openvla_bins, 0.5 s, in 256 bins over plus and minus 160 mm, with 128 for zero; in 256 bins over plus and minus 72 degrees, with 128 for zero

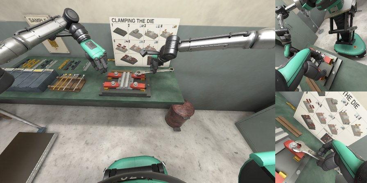R 97 -128 557, -2 60 80, -9 -80 60, 14, tips 15 31 124, 24 61 125, 7 61 125, -10 43 56, -22 42 51. L -199 -112 479, -1 64 77, -83 -43 35, 27, tips 15 -26 124, 23 -67 126, 6 -68 125, -10 -40 66, -21 -39 59. Base. Camera 428, 1 -65 -76

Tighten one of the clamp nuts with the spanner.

121 130 126 128 128 128 0 128 128 128 128 128 128 128 128 128 128 128 128 128 128 128 128 128 128 128 128 128 70 128 128 128 128 128 128 128 128 128 128 128 128 128 128 128 128 128 128
